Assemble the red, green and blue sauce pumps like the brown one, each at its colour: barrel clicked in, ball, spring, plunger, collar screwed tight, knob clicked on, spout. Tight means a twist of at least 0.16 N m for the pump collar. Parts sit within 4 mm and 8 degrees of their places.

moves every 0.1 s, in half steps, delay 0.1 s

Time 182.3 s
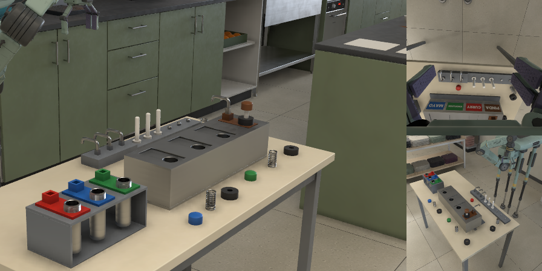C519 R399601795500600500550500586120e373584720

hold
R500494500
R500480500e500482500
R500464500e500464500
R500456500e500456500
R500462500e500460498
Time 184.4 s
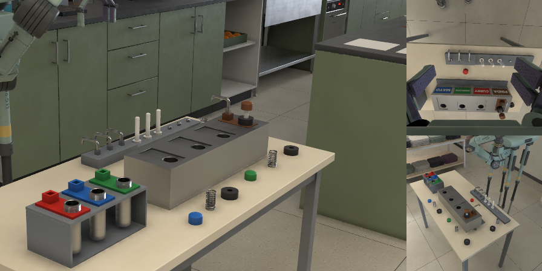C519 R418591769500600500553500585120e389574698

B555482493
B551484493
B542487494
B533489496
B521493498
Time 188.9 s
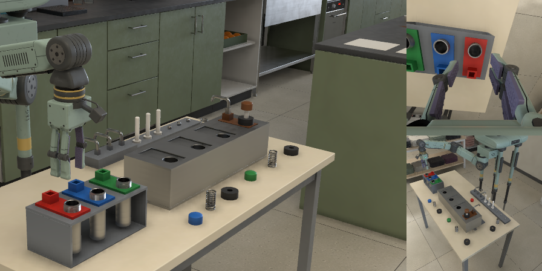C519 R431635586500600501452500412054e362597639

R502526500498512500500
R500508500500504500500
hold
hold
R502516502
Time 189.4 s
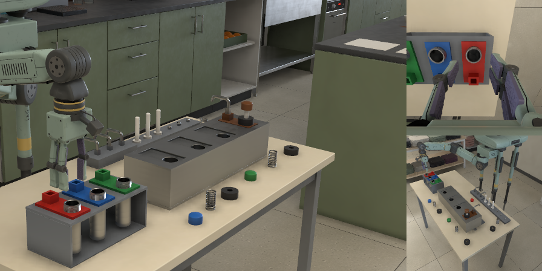C519 R431640586500600500444500417054e360599638

R504534502
R504548502
R502554502
R500548500
R500538500
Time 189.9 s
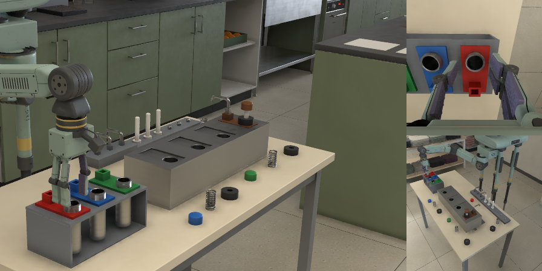C519 R432651586500600500445500417054e359604636

R500520500
hold
hold
R500498500500500500460
R500500500500500500460
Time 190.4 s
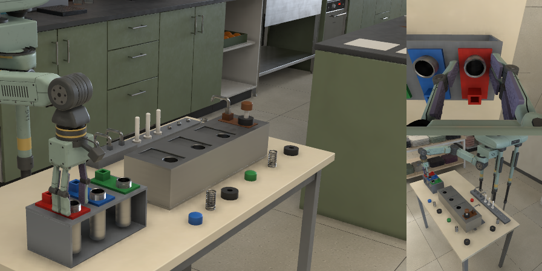C519 R432654586500600500445500417054e358606636

R500500500500500500460
R500500500500500500460
R500500500500500500460
hold
hold
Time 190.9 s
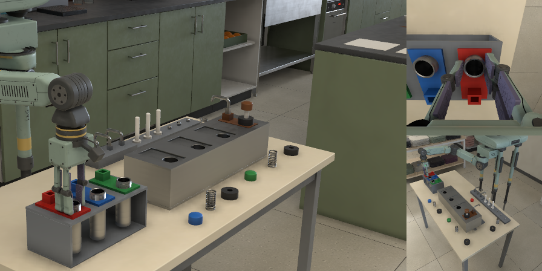C519 R432654586500600500445500417035e358606636

hold
hold
hold
R500476500
R498450500
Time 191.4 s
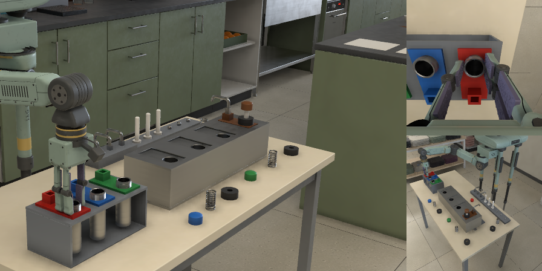C519 R432654586500600500445500417035e358606636

R498430500
R498420500
R500418500
R502420500
R506418506
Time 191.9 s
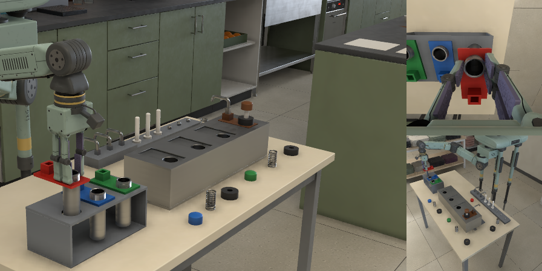C519 R432634586500600500445500417035e361598638

R511418519
R529436548
R546462574
R557482591
R557496593
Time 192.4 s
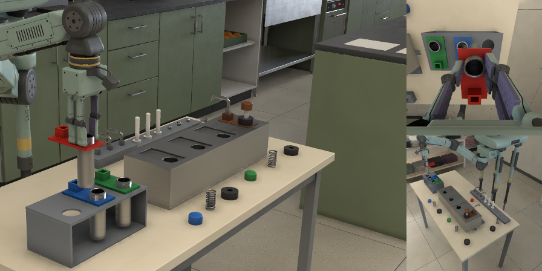C519 R440618598500600500445500417035e367589642

R557500593
R557502593
R559502595
R559502595
R559502595
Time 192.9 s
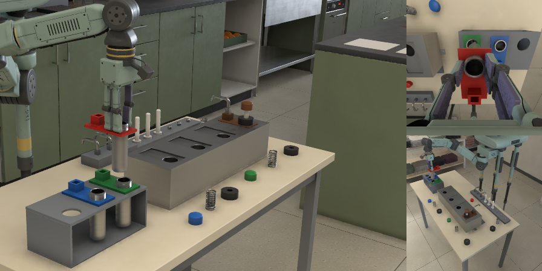C519 R455619623500600500445500417035e371586644

R559502595
R557502591
R557502593e555504509
R559502595e562516506
R559502595e565510514
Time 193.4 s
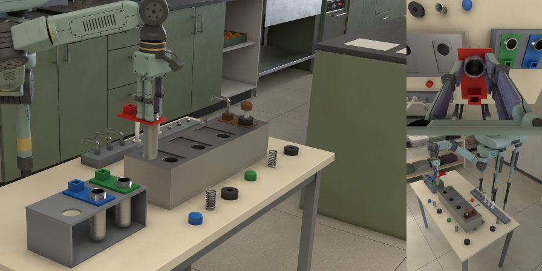C519 R471620649500600500445500417035e383584647

R557502593
R559500595
R559500595
R557502593
R557502593
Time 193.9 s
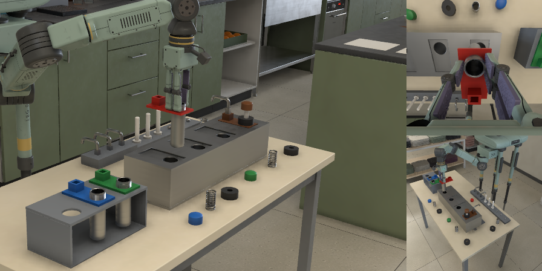C519 R487620675500600500445500417035e401584653

R559502595
R559502595
R557500593
R557500593
R559502593
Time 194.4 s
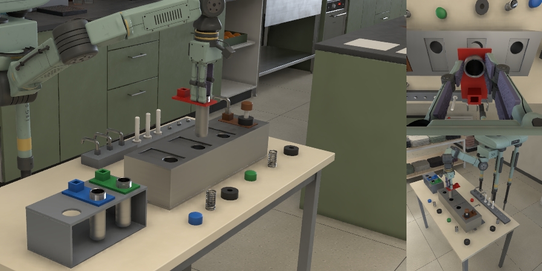C519 R503621701500600500445500417035e420584668

R557504591
R553506587
R542512570
R529520546
R513514519
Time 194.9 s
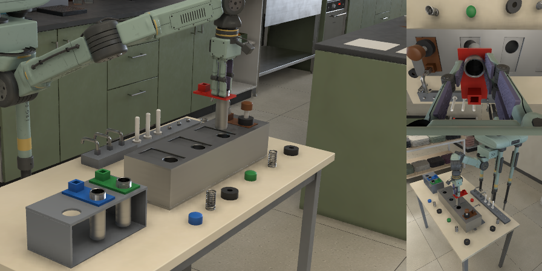C519 R516624723500600500445500417035e436587687

R504504504
R500498500
hold
R500502500
R500514498
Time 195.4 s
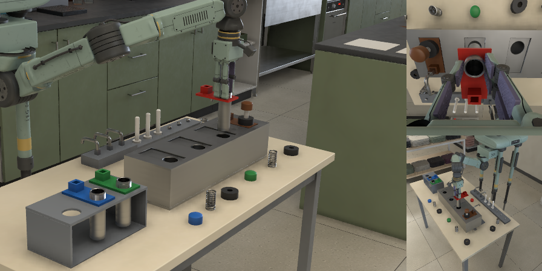C519 R517625724500600500445500417035e437588689

R498526498498502500500
R498532500
R500528502500500500500
R500516500
hold
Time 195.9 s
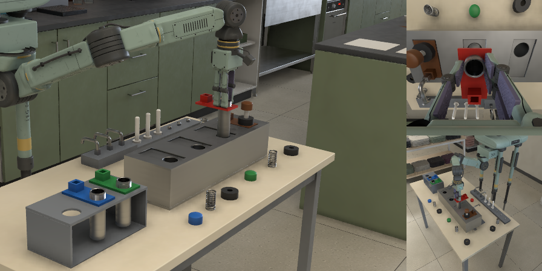C519 R517632724500600499444500417035e437590687

hold
hold
R500518500
R500536500
R500550500
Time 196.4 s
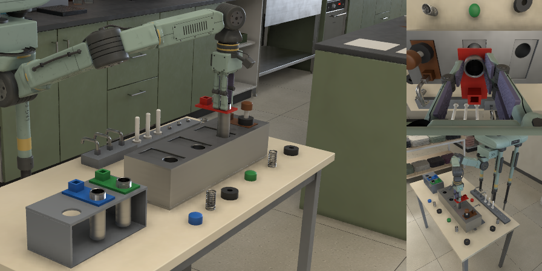C519 R517635724500600499444500417035e437591686

R500554500
R500558500
R500554500
R498544500
R498534500
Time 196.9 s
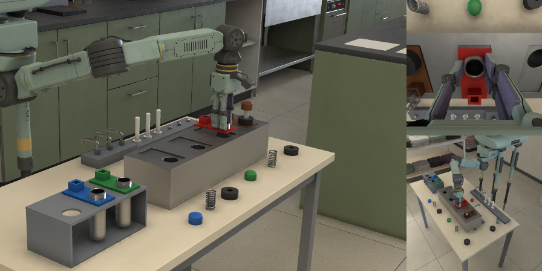C519 R517650724500600499444500417035e438597682

R500524500
R500522500
R500530500
R500538500
R500540500
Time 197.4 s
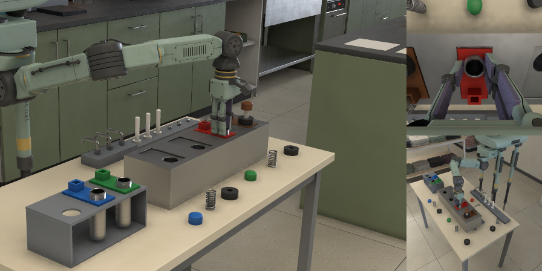C519 R517653724501600499444500417035e438599680

hold
R500524500
R500512500
R500502500
R498494500
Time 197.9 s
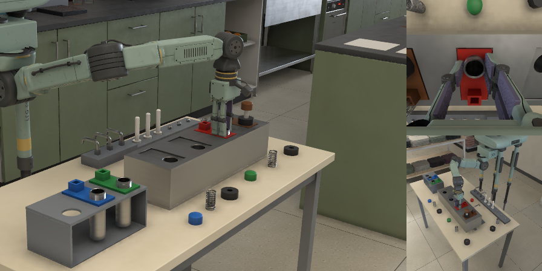C519 R517654724501600499444500417035e438599681

R498492500
hold
hold
R500496500
R500500500500500500515
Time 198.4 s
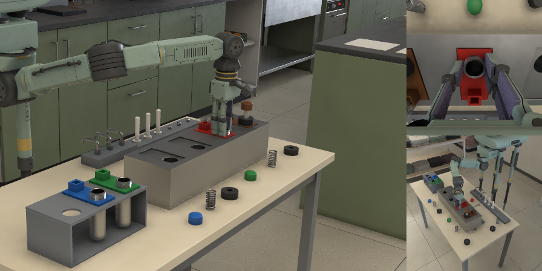C519 R517654724501600499444500417035e438599680

hold
hold
hold
hold
hold
